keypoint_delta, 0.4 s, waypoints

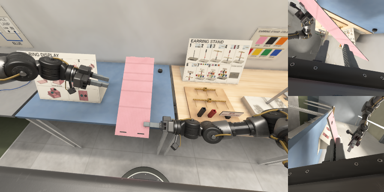R 10 481 231, -99 0 10, -5 -89 -45, 2. L -180 349 382, 90 43 10, -16 10 98, 36. Base. Camera 1402, 0 76 65, 100 0 0

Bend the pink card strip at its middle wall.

R517430547500491498500506492 L510445563529454471517397465
